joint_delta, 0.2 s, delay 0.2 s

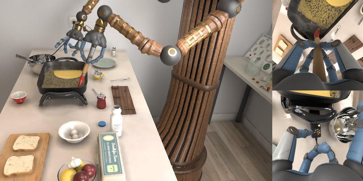R joints 87 101 -132 97 109 -20 72, 578 -683 138, 46 10 -88, 20 -98 0, 55, tips 0 -37 179, 141 0 160, 0 38 178, 26 0 113. L joints -5 56 -53 85 37 -102 116, 715 -213 276, 27 -16 -95, -61 -79 -4, 20, tips 0 20 178, 20 0 179, 0 -19 178, -19 0 178. Torso joints 545. Base. Camera 1450 920 844, -62 -61 -49, -73 68 8

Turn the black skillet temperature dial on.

R499502498502499502503499i499500500m500500500r500500500 L470517497491512483530485t497485492i475500485m500524485r526500483 B500500500
